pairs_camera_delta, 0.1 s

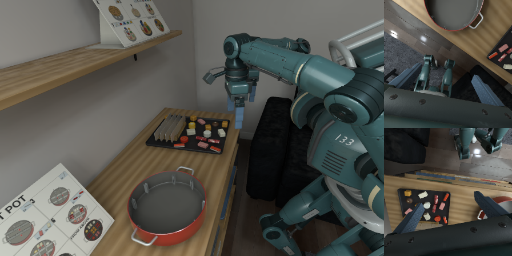R 253 -155 953, 6 85 52, 3 52 -85, 110. L 135 -41 675, 6 85 52, -3 -52 85, 110. Base. Camera 725, -6 -85 -52

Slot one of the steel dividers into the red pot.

R: position x=+0 y=+0 z=+0 rotation rx=-0.1 ry=+0.0 rz=+0.0 | L: position x=+0 y=+0 z=+0 rotation rx=-0.1 ry=+0.0 rz=+0.0 | base forward=-6 left=-26 turn_left=+5.5
